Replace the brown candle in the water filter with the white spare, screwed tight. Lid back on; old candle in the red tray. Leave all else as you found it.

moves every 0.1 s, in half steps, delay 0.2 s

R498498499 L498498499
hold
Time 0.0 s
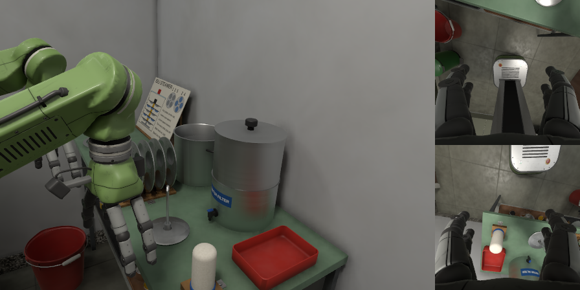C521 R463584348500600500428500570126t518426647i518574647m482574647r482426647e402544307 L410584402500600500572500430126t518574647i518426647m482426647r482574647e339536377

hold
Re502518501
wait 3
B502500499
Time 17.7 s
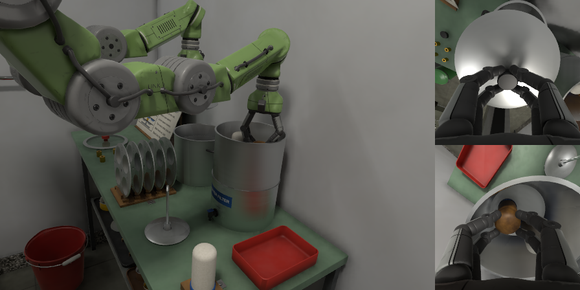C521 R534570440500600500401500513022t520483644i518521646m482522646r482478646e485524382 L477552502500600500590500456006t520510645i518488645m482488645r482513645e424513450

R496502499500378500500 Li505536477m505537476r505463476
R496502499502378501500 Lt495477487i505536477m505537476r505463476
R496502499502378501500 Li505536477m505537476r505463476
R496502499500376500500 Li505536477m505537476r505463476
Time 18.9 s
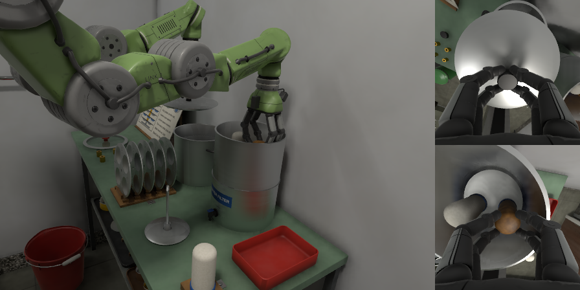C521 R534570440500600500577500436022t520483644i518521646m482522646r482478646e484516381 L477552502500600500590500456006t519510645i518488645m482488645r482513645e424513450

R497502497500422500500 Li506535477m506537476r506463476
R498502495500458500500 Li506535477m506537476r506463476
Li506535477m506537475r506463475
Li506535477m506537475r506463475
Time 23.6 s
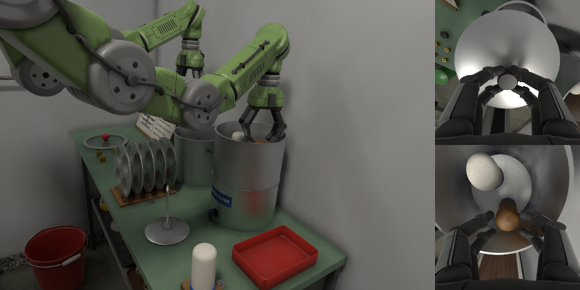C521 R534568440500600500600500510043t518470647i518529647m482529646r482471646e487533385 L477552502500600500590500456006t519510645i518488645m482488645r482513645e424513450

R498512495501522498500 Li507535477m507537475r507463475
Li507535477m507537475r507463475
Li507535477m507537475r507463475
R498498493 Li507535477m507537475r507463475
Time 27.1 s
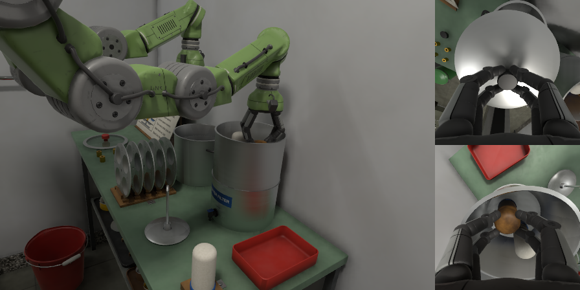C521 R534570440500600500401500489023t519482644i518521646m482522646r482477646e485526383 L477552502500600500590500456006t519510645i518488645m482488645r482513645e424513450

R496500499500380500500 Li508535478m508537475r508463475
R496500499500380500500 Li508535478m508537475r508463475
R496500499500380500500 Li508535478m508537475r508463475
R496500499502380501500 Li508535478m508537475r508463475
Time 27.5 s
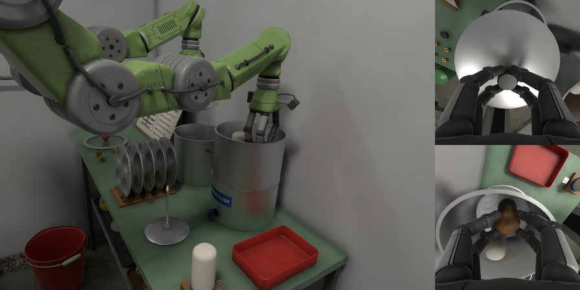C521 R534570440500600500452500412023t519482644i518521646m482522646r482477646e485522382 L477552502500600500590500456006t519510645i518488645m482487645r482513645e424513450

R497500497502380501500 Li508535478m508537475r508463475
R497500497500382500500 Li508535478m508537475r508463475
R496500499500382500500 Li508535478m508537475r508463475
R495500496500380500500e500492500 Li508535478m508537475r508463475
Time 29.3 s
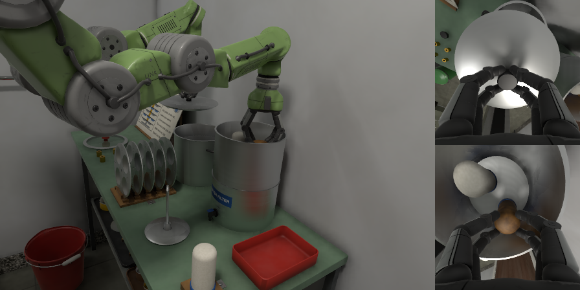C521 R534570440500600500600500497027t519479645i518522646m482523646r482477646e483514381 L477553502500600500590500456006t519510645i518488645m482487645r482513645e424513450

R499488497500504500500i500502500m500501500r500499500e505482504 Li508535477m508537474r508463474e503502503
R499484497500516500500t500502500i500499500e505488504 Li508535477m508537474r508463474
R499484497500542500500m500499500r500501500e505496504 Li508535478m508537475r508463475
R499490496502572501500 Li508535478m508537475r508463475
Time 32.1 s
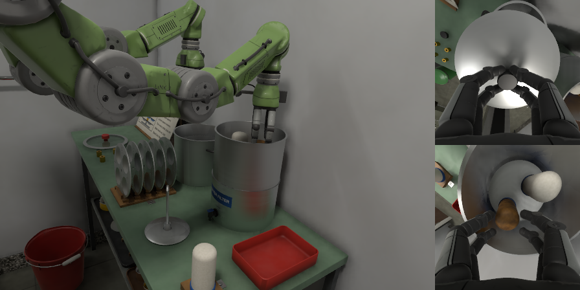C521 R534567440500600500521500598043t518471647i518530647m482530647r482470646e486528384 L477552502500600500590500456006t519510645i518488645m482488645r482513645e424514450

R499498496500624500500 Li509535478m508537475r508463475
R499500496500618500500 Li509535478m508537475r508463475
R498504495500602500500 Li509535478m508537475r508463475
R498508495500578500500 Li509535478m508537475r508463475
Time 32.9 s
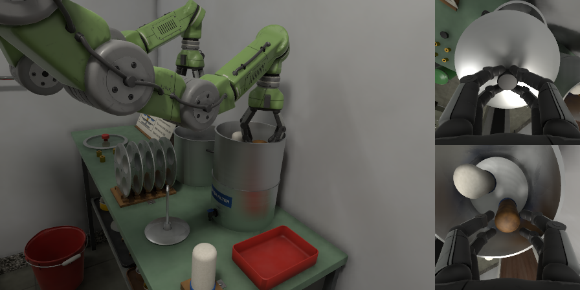C521 R534569440500600500599500489043t518471647i518530647m482530647r482470646e487533385 L477552502500600500590500456006t519510645i518488645m482488645r482513645e424514450

Li509535478m508537475r508463475
Li509535478m508537475r508463475
Li509535478m508537475r509463475
Rt500501500i500499500m500499500r500501500 Li509535478m508537475r509463475
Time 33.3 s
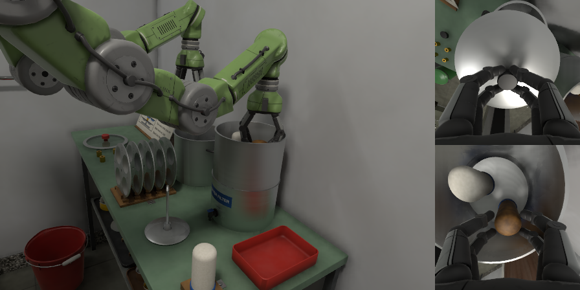C521 R534571440500600500599500486043t518471647i518530647m482529646r482470646e486534385 L477553502500600500590500456006t519510645i518488645m482488645r482513645e424514450

Rt500505500i500495500m500495500r500505500 Li509535478m509537475r509463475
Li509535478m509537475r509463475
Rt500505500i500495500m500495500r500505500 Li509535478m509537475r509463475
Rt500501500i500495500m500501500r500505500 Li509535478m509537475r509463475
Rt500507498i500489497m500489497r500510497 Li509535478m509537475r509463475
Rt500519493i500473489m500472489r500526490 Li509535478m509537475r509463475
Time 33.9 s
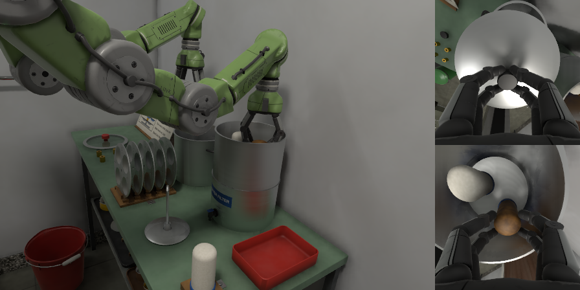C521 R534571440500600500599500486035t518475647i518525647m482527647r482474647e486534384 L477552502500600500590500456006t519510645i518488645m482488645r482513645e424514450

Rt500529487i500460479m500459479r500539480 Li509535478m509537475r509463475
Rt500529486i500459478m500458478r500541479 Li509535478m509537475r509463475
R497494497500484500500m500460479r500540479 Li509535478m509537475r509463475
R497494497500462500500 Li509535478m509537475r509463475
R497494497500432500500 Li509535478m509537475r509463475
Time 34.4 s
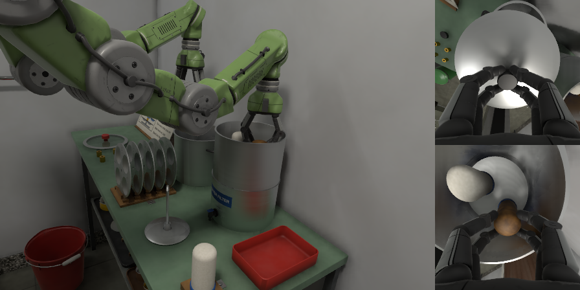C521 R534571440500600500599500487029t519478646i518523646m482523646r482477646e486534384 L477552502500600500590500456006t519510645i518488645m482488645r482513645e424514450

R497494497502404501500 Li509535478m509537475r509463475
R497494497502388501500 Li509535478m509537475r509463475
R499494497500382500500 Li509535478m509537475r509463475
R499494497500382500500 Li509535478m509537475r509463475
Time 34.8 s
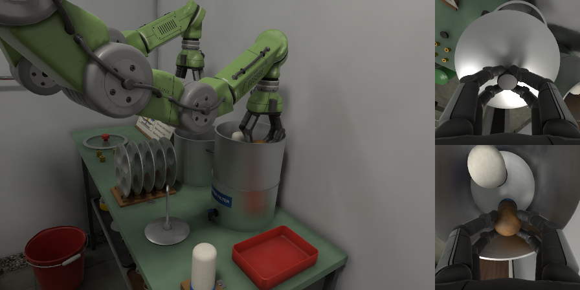C521 R534571440500600500595500530029t519478645i518523646m482523646r482477646e486534384 L477552502500600500590500456006t519510645i518488645m482488645r482513645e424514450

R497494497500382500500 Li509535478m509537475r509463475
R497494497500382500500 Li509535478m509537475r509463475
R497494497500382500500 Li509535478m509537475r509463475
R497494497500382500500 Li509535478m509537475r509463475
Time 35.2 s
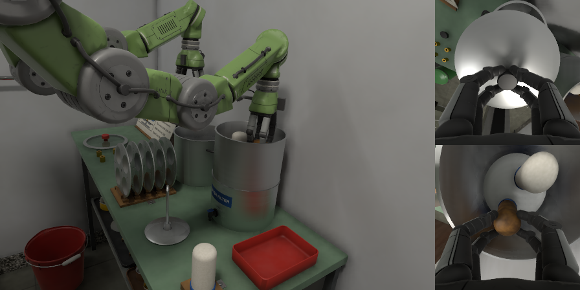C521 R534571440500600500541500591029t519478645i518523646m482523646r482477646e486532384 L477552502500600500590500456006t519510645i518488645m482488645r482513645e424514450

R497494497500382500500 Li509535478m509537475r509463475
R497494497501382503500 Li509535478m509537475r509463475
R498494495501382503500 Li509535478m509537475r509463475
R498494495500382500500 Li509535478m509537475r509463475
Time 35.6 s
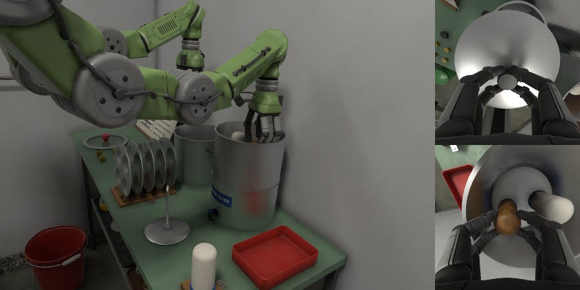C521 R534571440501600500451501587029t519478645i518523646m482523646r482477646e485529383 L477553502500600500590500456006t519510645i518488645m482488645r482513645e424514450

R498494495500382500500 Li509535478m509537475r509463475
R498494495500382500500 Li509535478m509537475r509463475
R498494495500382500500 Li509535478m509537475r509463475
R501496498501382498500 Li509535478m509537475r509463475
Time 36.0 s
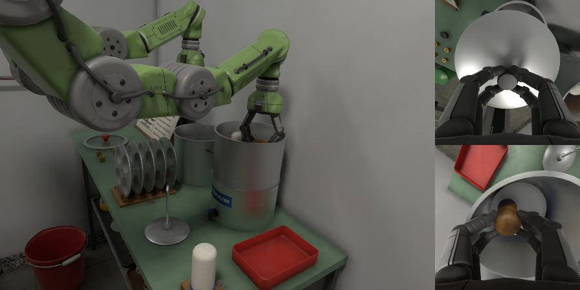C521 R534571440500600500402500521029t520478645i518523646m482523645r482477646e485526383 L477553502500600500590500456006t519510645i518488645m482488645r482513645e424514450

R503494499501382498500 Li509535478m509537475r509463475
R503494499501382498500 Li509535478m509537475r509463475
R503494499501382498500 Li509535478m509537475r509463475
R501494498500382500500 Li509535478m509537475r509463475
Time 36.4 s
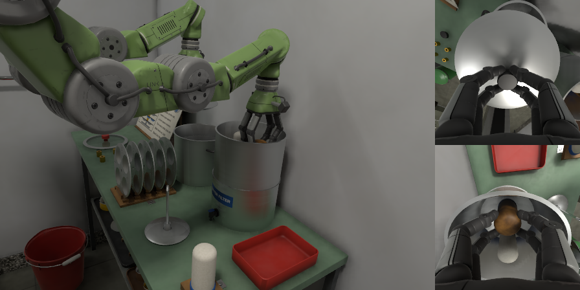C521 R533571440500600500419500442029t520478645i518523646m482523646r482477646e484523382 L477552502500600500590500456006t519510645i518488645m482488645r482513645e424514450

R501494498500382500500 Li509535478m509537475r509463475
R501494498503382499500 Li509535478m509537475r509463475
R501494498503382499500 Li509535478m509537475r509463475
R499494497502382501500e502486501 Li509535478m509537475r509463475
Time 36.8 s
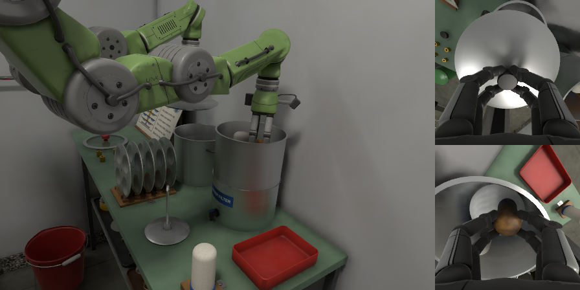C521 R534571440500600499489499401029t520478645i518523646m482523646r482477646e484518382 L477552502500600500590500456006t519510645i518488645m482488645r482513645e424514450

R499494497502382501500e504494501 Li509535478m509537475r509463475
R497494497502382501500e502500501 Li509535478m509537475r509463475
R497494497500382500500 Li509535478m509537475r509463475
R497494497500394500500 Li509535478m509537475r509463475
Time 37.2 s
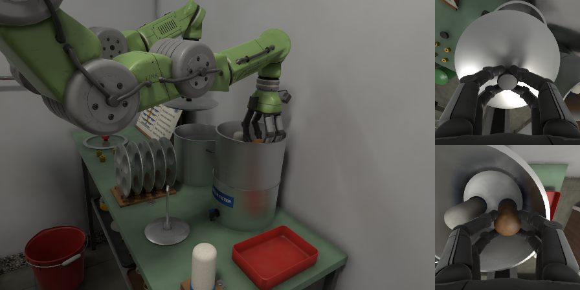C521 R534571440500600500558500419029t520478645i518523646m482523646r482477646e484516381 L477553502500600500590500456006t519510645i518488645m482488645r482513645e424514450

R497494497502412501500e504498501 Li509535478m509537475r509463475e505498504
R498498495502444501500 Li509535478m509537475r509463475
R500498494500476500500 Li509535478m509537475r509463475
Li509535478m509537475r509463475
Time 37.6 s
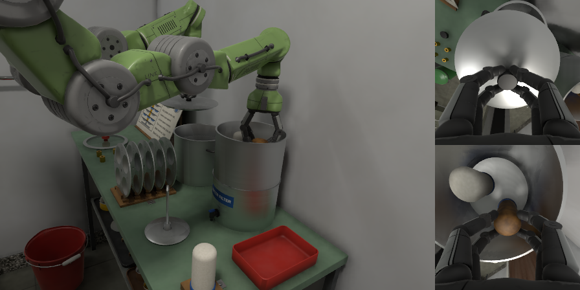C521 R534570440500600500599500485029t520478645i518523646m482523645r482477646e483515381 L477553502500600500590500456006t519510645i518488645m482488645r482513645e424514450

R497494497 Li509535478m509537475r509463475
R497492497502500501500 Li509535478m509537475r509463475
R497488497 Li509535478m509537475r509463475
R498486495 Li509535478m509537475r509463475
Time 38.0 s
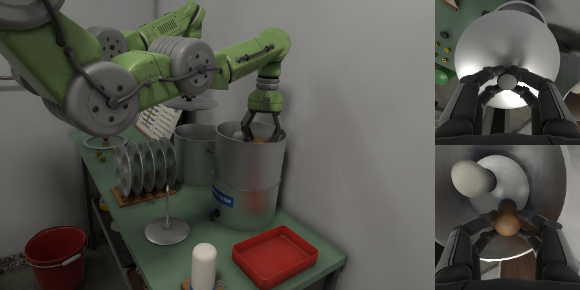C521 R534570440500600500600500491029t520478645i518523646m482523645r482477646e483515381 L477553502500600500590500456006t519510645i518488645m482488645r482513645e424513450

R498482495 Li509535478m509537475r509463475
R499484497 Li509535478m509537475r509463475
R499490497 Li509535478m509537475r509463475
Li509535478m509537475r509463475
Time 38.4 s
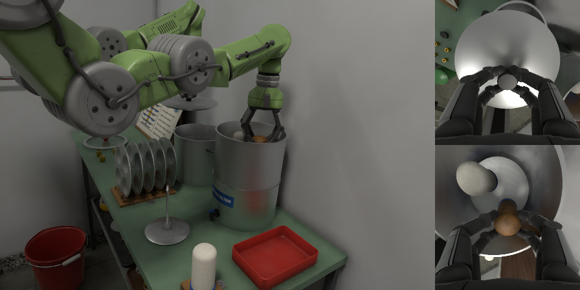C521 R534568440500600500600500491029t520478645i518523646m482523645r482477646e483514381 L477552502500600500590500456006t519510645i518488645m482488645r482513645e424513450

Li509535478m509537475r509463475
Li509535478m509537475r509463475
R498478495500506500500 Li509535478m509537475r509463475
R498452495501514498500 Li509535477m509537474r509463475
R495420492507524492500 Li509535477m509537474r509463475
R490398488514536484500 Li509535478m509537475r509463475
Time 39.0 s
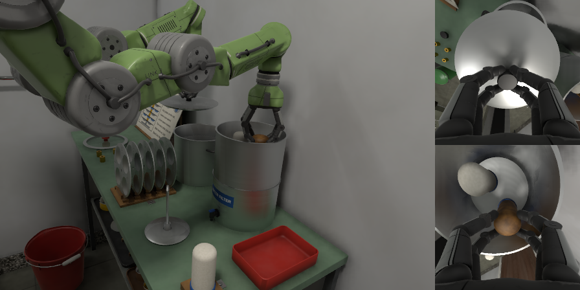C521 R534566440500600500599500490029t520478645i518523646m482523645r482477646e483513381 L477553502500600500590500456006t519510645i518488645m482488645r482513645e424513450

R488390474522540474500 Li509535478m509537475r509463475
R490394462526536465500 Li509535478m509537475r509463475
R499418444526538458500 Li509535477m509537474r509463475
R509446433528548457500 Li509535477m509537474r509463475
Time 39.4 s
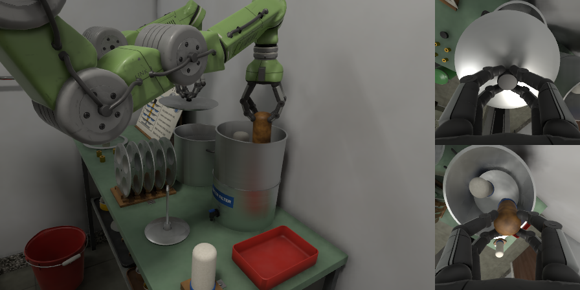C521 R533548439512599508594491468029t520478645i518523646m482523645r482477646e478511376 L477553502500600500590500456006t519510645i518488645m482488645r482513645e424513450

R518490421529556460500 Li509535477m509537474r509463475
R522528416533558463500 Li509535478m509537475r509463475
R521566418532554469500 Li509535477m509537474r509463475
R518588428532548477500 Li509535477m509537474r509463475
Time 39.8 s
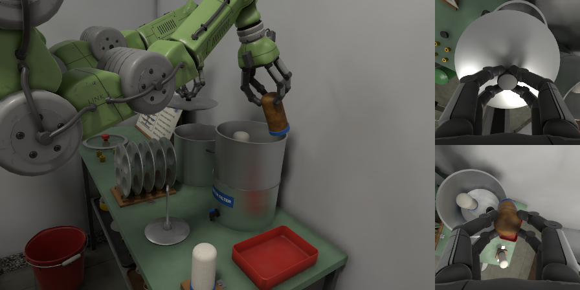C521 R535536426544588518573476437029t520478645i518523646m482523645r482477645e467523364 L477552502500600500590500456006t519510645i518488645m482488645r482513645e424513450

R513602439530540483500 Li509535477m509537474r509463475
R508606450528532487500 Li509535477m509537474r509463475
R505610457526526488500 Li509535477m509537474r509463475
R502612465525522490500 Li509535477m509537474r509463475
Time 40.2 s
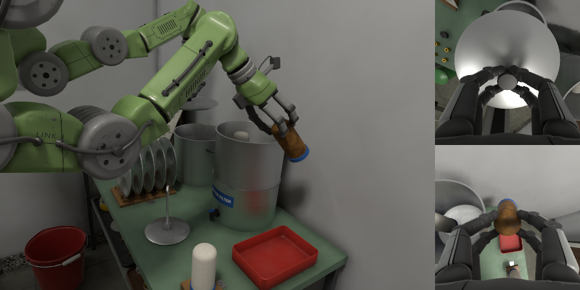C521 R540552412565574518543483411029t520478645i518523646m482523645r482477645e456544349 L477552502500600500590500456006t519510645i518488645m482488645r482513645e424513450

R501614468521518488500 Li509535477m509537474r509463475
R501614468517514489500 Li509535477m509537474r509463475
R500612470513510488500 Li509535477m509537474r509463475
R501610473507504486500 Li509535477m509537474r509463475
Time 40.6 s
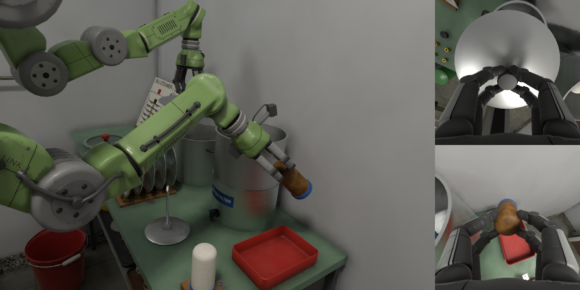C521 R541576405573566519527497404029t520478645i518523646m482523645r482477645e446557337 L477552502500600500590500456006t519510645i518488645m482488645r482513645e424513450

R500598477503500486500 Li509535477m509537474r509463475
R500576481502500490500 Li509535477m509537474r509463475
R500544489500500494500 Li509535477m509537474r509463475
R499518496 Li509535477m509537474r509463475
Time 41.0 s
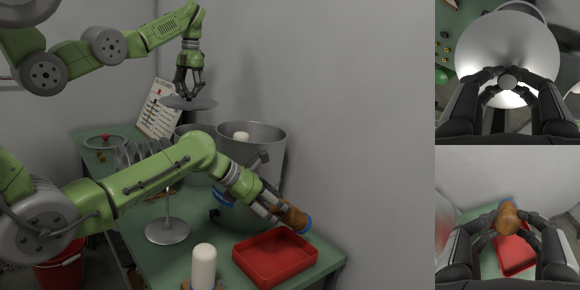C521 R542598399579558519523500403029t520478645i518523646m482523645r482477645e440563330 L477552502500600500590500456006t519510645i518488645m482488645r482513645e424514450

Li509535477m509537474r509463475
Li509535477m509537474r509463475
Li509535477m509537474r509463475
R499496497501500498500 Li509535477m509537474r509463475
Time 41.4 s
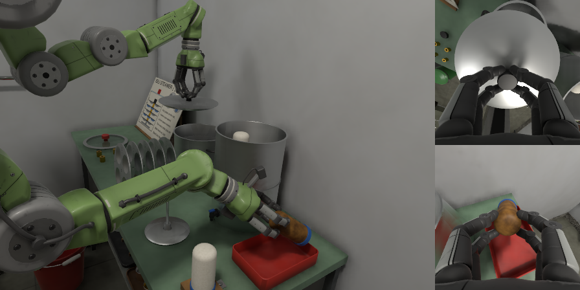C521 R542605398580556519523500403029t520478645i518523646m482523645r482477645e439564329 L477552502500600500590500456006t519510645i518488645m482488645r482513645e424514450

R499502497 Li510535477m509537474r509463475
R499520497 Li510535477m509537474r509463475
R498536499 Li510535477m509537474r509463475
R498540499 Li510535477m509537474r509463475
R498536499 Li510535477m509537474r509463475
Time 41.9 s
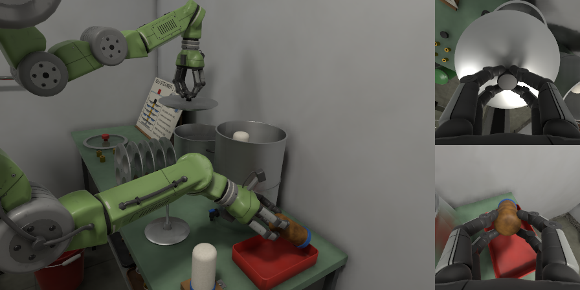C521 R542608398581556519523500403029t520478645i518523646m482523645r482477645e439565329 L477552502500600500590500456006t519510645i518488645m482488645r482513645e424514450

R496526499 Li510535477m509537474r509463475
R492520497 Li510535477m509537474r509463475
R489514496 Li510535477m509537474r509463475
R485514495 Li510535477m509537474r509463475
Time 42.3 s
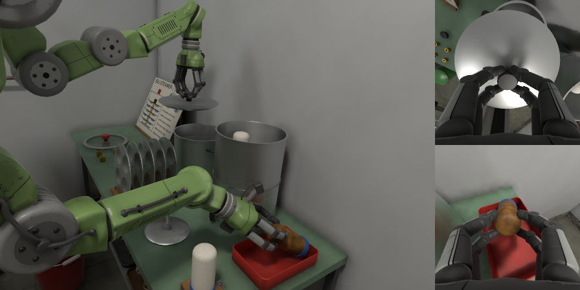C521 R542614398581556519523500403029t520478645i518523646m482523645r482477645e440566330 L477552502500600500590500456006t519510645i518488645m482488645r482513645e424514450

R483518494 Li510535477m509537474r509463475
R483518494 Li510535477m509537474r509463475
Li510535477m509537474r509463475
Li510535477m509537474r509463475
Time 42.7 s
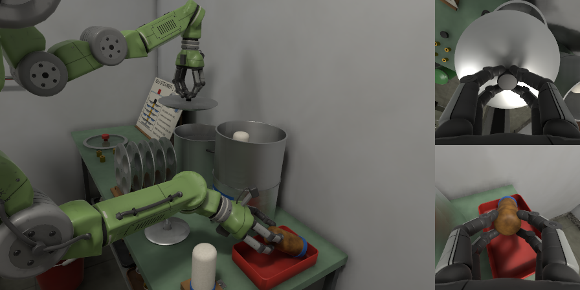C521 R540617398582554520523500403029t520478645i518523645m482523646r482477646e439567329 L477552502500600500590500456006t519510645i518488645m482488645r482513645e424514450

Li510535477m509537474r509463475
Li510535477m509537474r509463475
R496510494t499518493i500472489m500472488r500528488 Li510535477m509537474r509463475
Rt500504499i500493499m500493498r500507498 Li510535477m509537474r509463475
Rt500499500i500500501m500501500r500499500 Li510535477m509537474r509463475
Rt500499500i500501500m500501500r500499500 Li510535477m509537474r509463475
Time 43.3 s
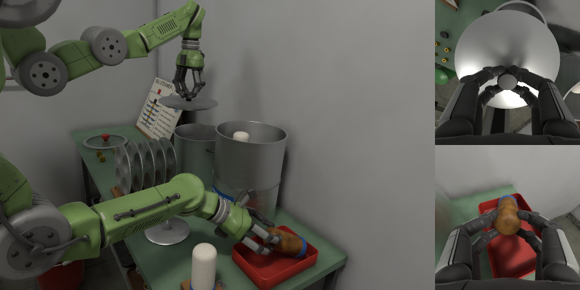C521 R540617398582553520523500403029t520478645i518523645m482523646r482477646e439567328 L477552502500600500590500456006t519510645i518488645m482488645r482513645e424514450

R499506497t500499500i500501500m500502500r500499500 Li510535477m509537474r509463475
Rt500498500i500502500m500502500r500498500 Li510535477m509537474r509463475
Rt499492500i500507500m500508499r500492499 Li510535477m509537474r509463475
Rt499490501i500510501m500511500r500488500 Li510535477m509537474r509463475
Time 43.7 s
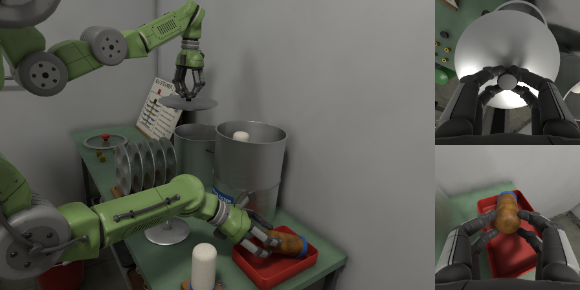C521 R539619398581555519523500403033t520476645i518525646m482525647r482475647e439567328 L477552502500600500590500456006t519510645i518488645m482488645r482513645e424514450

Rt499492501m500511500r500488500 Li510535477m509537474r509463475
Rm500506500r500495500 Li510535477m509537474r509463475
Rm500501500r500499500 Li510535477m509537474r509463475
Rt499499500r500502500 Li510535477m509537474r509463475
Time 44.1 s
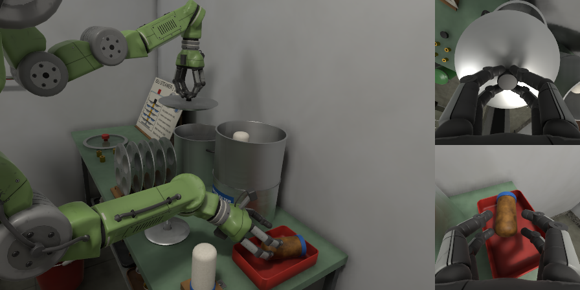C521 R539618398581556519523500403051t519467646i518533647m482535646r482464647e439567328 L477552502500600500590500456006t519510645i518488645m482488645r482513645e424514450

R495492496 Li510535477m509537474r509463475
R485474495499500502500 Li510535477m509537474r509463475
R473458486499500508500 Li510535477m509537474r509463475
R462448476495502519500 Li510535477m509537474r509463475
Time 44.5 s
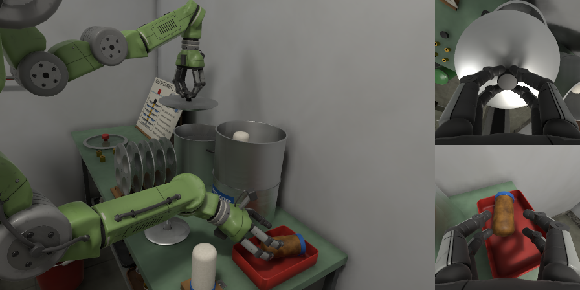C521 R539618397581556519523500403054t518465646i518535647m482536646r482464647e438567328 L477552502500600500590500456006t519510645i518488645m482488645r482513645e424514450

R455450465491502531500 Li510535477m509537474r509463475
R454454462489502536500 Li510535477m509537474r510463475
R455460460488500540500 Li510535477m509537474r510463475
R457464461488500540500e503482510 Li510535477m509537474r510463475
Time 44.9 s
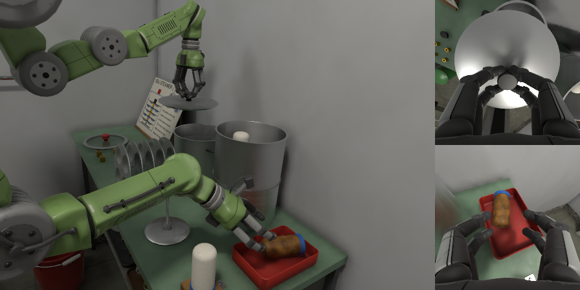C521 R532609393573566517522500403054t518465646i518535647m482536646r482464647e435563324 L477552502500600500590500456006t519510645i518488645m482488645r482513645e424513450

R457466461488502540500 Li510535477m509537474r510463475
R455468460488502540500 Li510535477m509537474r510463475
R454470458488502540500 Li510535477m509537474r510463475
R454472458488502540500 Li510535477m509537474r510463475
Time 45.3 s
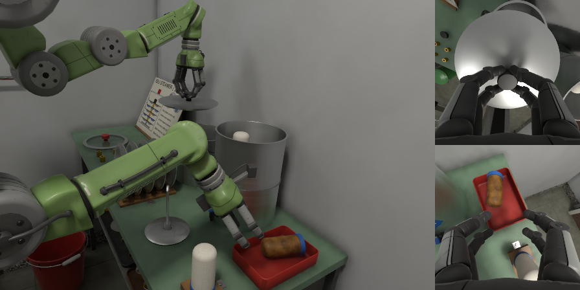C521 R523603386556582511523498403054t518465646i518535647m482536646r482464647e434559324 L477552502500600500590500456006t519510645i518488645m482488645r482513645e424514450

R451478459490502541500 Li510535477m509537474r510463475
R448486460491500542500 Li510535477m509537474r510463475
R447498460492500540500 Li510535477m509537474r510463475
R451506465495500537500 Li510535477m509537474r510463475
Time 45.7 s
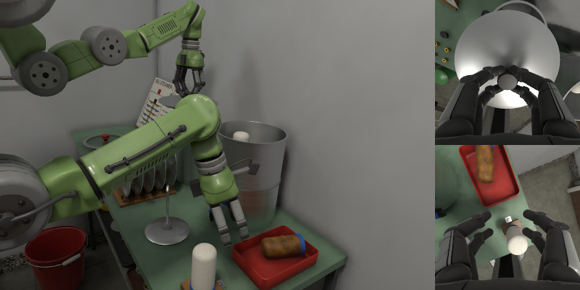C521 R512597377528596504523497403054t518465646i518535647m482536646r482464647e436553327 L477552502500600500590500456006t519510645i518488645m482488645r482513645e424513450

R461510473498502529500 Li510535477m509537474r510463475
R476506483498502516500 Li510535477m510537474r510463475
Li510535477m510537474r510463475
R497500497499500502500 Li510535477m510537474r510463475
